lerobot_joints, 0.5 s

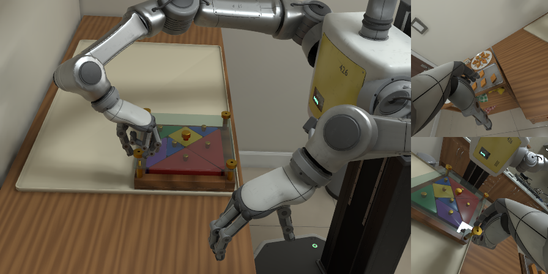R joints 99 25 -107 50 -31 97 49, 606 5 117, -1 0 -100, -97 24 1, 20, tips 16 32 134, 26 68 136, 7 68 135, -11 45 63. L joints 50 121 -44 141 84 -49 53, 472 423 234, 0 0 -100, -100 0 0, 104, tips 9 10 133, 25 -112 135, 6 -113 135, -11 -113 131. Torso joints 627. Base. Camera 714 936 810, -23 -79 -57, -97 24 6
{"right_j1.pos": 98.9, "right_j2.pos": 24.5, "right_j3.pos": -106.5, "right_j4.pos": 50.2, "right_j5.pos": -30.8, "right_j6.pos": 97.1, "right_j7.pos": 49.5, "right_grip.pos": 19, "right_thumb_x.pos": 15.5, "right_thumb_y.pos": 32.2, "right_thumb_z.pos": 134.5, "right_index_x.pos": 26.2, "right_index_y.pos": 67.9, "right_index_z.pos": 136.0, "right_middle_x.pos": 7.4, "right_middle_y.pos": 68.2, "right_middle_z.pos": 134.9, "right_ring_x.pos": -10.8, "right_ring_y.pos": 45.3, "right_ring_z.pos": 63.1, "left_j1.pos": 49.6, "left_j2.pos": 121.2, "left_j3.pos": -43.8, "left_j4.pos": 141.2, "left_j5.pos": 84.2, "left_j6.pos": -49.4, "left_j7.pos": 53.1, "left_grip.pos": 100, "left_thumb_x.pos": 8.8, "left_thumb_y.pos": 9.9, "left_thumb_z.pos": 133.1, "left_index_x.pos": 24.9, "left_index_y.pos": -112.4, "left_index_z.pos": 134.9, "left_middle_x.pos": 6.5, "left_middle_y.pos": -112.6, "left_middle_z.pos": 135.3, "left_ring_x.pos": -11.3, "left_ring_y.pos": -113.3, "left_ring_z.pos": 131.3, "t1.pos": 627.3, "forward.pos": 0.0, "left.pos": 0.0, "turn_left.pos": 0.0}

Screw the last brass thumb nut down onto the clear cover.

{"right_j1.pos": 97.9, "right_j2.pos": 24.3, "right_j3.pos": -106.7, "right_j4.pos": 50.7, "right_j5.pos": -31.5, "right_j6.pos": 95.6, "right_j7.pos": 49.3, "right_grip.pos": 5, "right_thumb_x.pos": 14.5, "right_thumb_y.pos": 37.1, "right_thumb_z.pos": 133.5, "right_index_x.pos": 25.2, "right_index_y.pos": 63.9, "right_index_z.pos": 135.0, "right_middle_x.pos": 7.4, "right_middle_y.pos": 67.2, "right_middle_z.pos": 134.9, "right_ring_x.pos": -10.8, "right_ring_y.pos": 44.8, "right_ring_z.pos": 64.7, "left_j1.pos": 49.6, "left_j2.pos": 121.2, "left_j3.pos": -43.8, "left_j4.pos": 141.2, "left_j5.pos": 84.2, "left_j6.pos": -49.4, "left_j7.pos": 53.0, "left_grip.pos": 100, "left_thumb_x.pos": 8.8, "left_thumb_y.pos": 9.9, "left_thumb_z.pos": 133.1, "left_index_x.pos": 24.9, "left_index_y.pos": -112.4, "left_index_z.pos": 134.9, "left_middle_x.pos": 6.5, "left_middle_y.pos": -112.6, "left_middle_z.pos": 135.3, "left_ring_x.pos": -11.3, "left_ring_y.pos": -113.3, "left_ring_z.pos": 131.3, "t1.pos": 627.4, "forward.pos": 0.0, "left.pos": 0.0, "turn_left.pos": 0.0}
